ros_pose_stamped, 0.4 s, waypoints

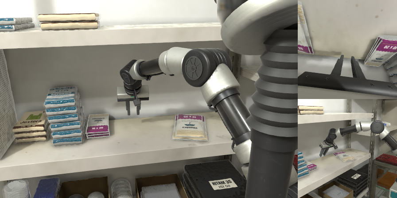R 725 235 1184, 59 -5 -80, 9 100 0, 30. Camera -356 350 1602, 94 -16 -31, -18 -98 -2
pose: {position: {x: 0.7251, y: 0.2353, z: 1.1838}, orientation: {x: 0.042, y: 0.948, z: -0.014, w: 0.314}}
gripper: {position: 0.0300}

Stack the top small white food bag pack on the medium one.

pose: {position: {x: 0.7550, y: 0.3887, z: 1.1826}, orientation: {x: -0.026, y: 0.940, z: 0.010, w: 0.341}}
